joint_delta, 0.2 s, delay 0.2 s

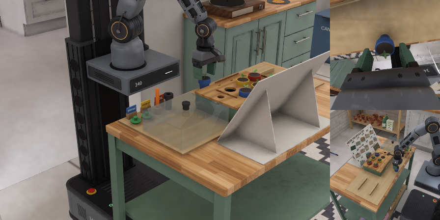R joints -22 17 127 -2 36 23, 387 106 78, 0 0 -100, 0 -100 0, 66. Torso joints 502. Camera 1665 -1309 833, -66 62 -43, 69 73 -1

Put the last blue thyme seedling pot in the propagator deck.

R500528504499466502460
